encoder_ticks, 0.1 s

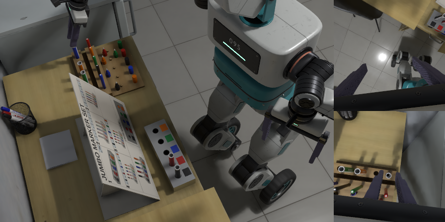R joints 86 91 -82 97 -98 75 -156, 451 -566 133, 33 -10 -94, -30 -96 0, 34. L joints 160 79 -115 128 -51 115 -105, 249 330 306, 0 0 -100, 33 -94 0, 128. Torso joints 279. Base. Camera 820 625 1398, -30 -46 -84, -79 61 -6
3032,3081,1110,3150,936,2907,275,34,3865,2943,742,3505,1470,3358,853,128,279,0,0,2048

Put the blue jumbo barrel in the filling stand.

3028,3081,1107,3151,934,2901,277,34,3865,2942,742,3505,1470,3358,853,128,279,0,0,2048
